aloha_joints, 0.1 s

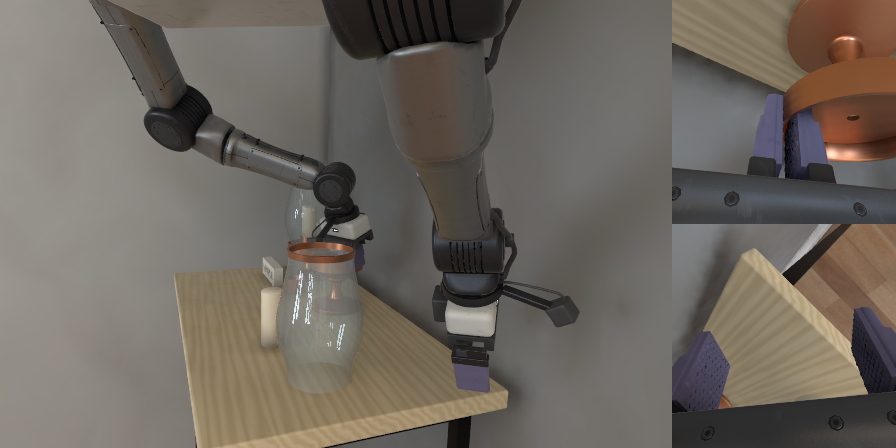R joints -62 -6 11 117 2 -31 92, 35 -301 92, 39 -16 -91, -89 18 -41, 94. L joints 46 6 -102 82 29 -60 57, 382 -95 112, 26 -21 -94, 61 79 -1, 7. Torso joints 644. Base. Camera -573 -208 351, 97 16 -16, 16 -99 2
[0.800, 0.106, -1.773, 1.436, 0.514, -1.054, 1.002, 0.07, -1.076, -0.100, 0.192, 2.042, 0.042, -0.543, 1.606, 1.00, 0.644, 0.000, 0.000, 0.000]

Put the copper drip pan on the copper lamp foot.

[0.791, 0.102, -1.775, 1.417, 0.507, -1.042, 0.999, 0.00, -1.076, -0.099, 0.192, 2.042, 0.043, -0.543, 1.607, 1.00, 0.644, 0.000, 0.000, 0.000]
